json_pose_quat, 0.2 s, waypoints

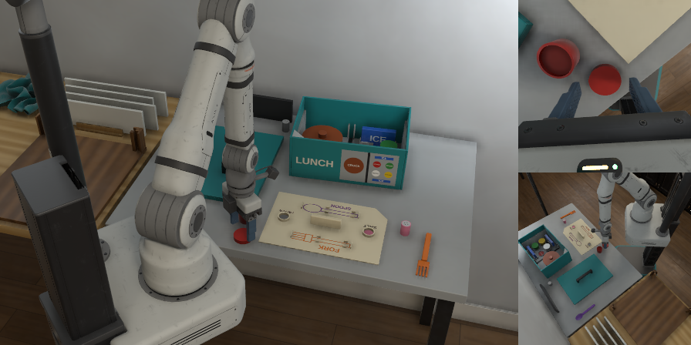R 316 167 35, -1 0 -100, 1 -100 0, 68. Base. Camera -305 -898 1177, 42 67 -62, 84 -54 -1
{"arm": {"position": [0.316, 0.167, 0.035], "rotation": [0.002, 1.000, 0.004, -0.004], "gripper": 0.068}, "base": [0.000, 0.000, 0.000]}

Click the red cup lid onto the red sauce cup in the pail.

{"arm": {"position": [0.316, 0.168, 0.015], "rotation": [0.002, 1.000, 0.004, -0.003], "gripper": 0.057}}
